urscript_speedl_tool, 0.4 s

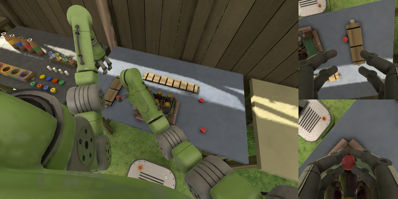R -79 673 366, 0 100 0, -45 0 89, 6, tips 18 -9 147, 18 13 147, -18 13 147, -18 -16 147. L -254 502 501, 1 100 0, -86 1 52, 42, tips 19 29 147, 18 -29 147, -18 -29 147, -18 29 146. Base. Camera 814, 0 85 52, 100 0 0

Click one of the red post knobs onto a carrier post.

speedl(in_tool([-0.001, -0.003, 0.045, 0.00, 0.00, 0.00]), a=5) # right
rq_move(255) # right
set_thumb([0.000, 0.003, 0.000]) # right
set_index([0.000, -0.015, -0.001]) # right
set_middle([0.000, -0.014, 0.000]) # right
set_ring([0.000, 0.011, 0.001]) # right
speedl(in_tool([0.001, 0.000, -0.001, 0.00, 0.00, 0.00]), a=5) # left
rq_move(170) # left
set_thumb([0.000, 0.000, 0.000]) # left
set_index([0.000, 0.000, 0.000]) # left
set_middle([0.000, 0.000, 0.000]) # left
set_ring([0.000, 0.000, 0.000]) # left
set_base([0.000, 0.000, 0.000])
